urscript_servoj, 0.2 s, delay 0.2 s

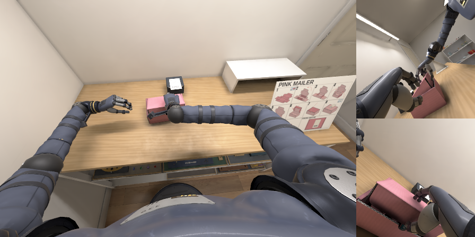R joints 58 27 -85 106 0 -78 85, 583 -37 897, 40 1 -91, 91 2 40, 60, tips 15 11 124, 24 85 125, 6 86 125, -10 41 61, -21 40 55. L joints 44 32 -37 48 -44 88 81, 574 180 917, 1 -79 -62, -1 61 -79, 22, tips 15 -28 124, 23 -65 125, 6 -65 125, -10 -41 66, -21 -39 59. Torso joints 711. Base. Head -10 55. Camera 122 -13 1412, 57 -10 -81, -18 -98 0
servoj([1.0155, 0.4684, -1.4856, 1.8487, -0.0068, -1.3570, 1.4868]) # right
rq_move(95) # right
set_thumb([0.015, 0.011, 0.124]) # right
set_index([0.024, 0.085, 0.125]) # right
set_middle([0.006, 0.086, 0.125]) # right
set_ring([-0.010, 0.041, 0.061]) # right
set_little([-0.021, 0.040, 0.055]) # right
servoj([0.7728, 0.5604, -0.6412, 0.8407, -0.7607, 1.5309, 1.4145]) # left
rq_move(197) # left
set_thumb([0.015, -0.028, 0.124]) # left
set_index([0.023, -0.065, 0.125]) # left
set_middle([0.006, -0.065, 0.125]) # left
set_ring([-0.010, -0.041, 0.066]) # left
set_little([-0.021, -0.039, 0.059]) # left
set_torso([0.711])
set_base([0.000, 0.000, 0.0000])
set_head([-0.1761, 0.9514])

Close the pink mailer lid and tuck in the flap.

servoj([1.0561, 0.4633, -1.4479, 1.8475, 0.2329, -1.3934, 1.4054]) # right
rq_move(133) # right
set_thumb([0.015, 0.012, 0.124]) # right
set_index([0.024, 0.083, 0.125]) # right
set_middle([0.006, 0.082, 0.125]) # right
set_ring([-0.010, 0.041, 0.059]) # right
servoj([0.7750, 0.5581, -0.6420, 0.8358, -0.7615, 1.5325, 1.4134]) # left
rq_move(196) # left
set_little([-0.021, -0.039, 0.060]) # left
set_base([0.000, 0.000, 0.0003])
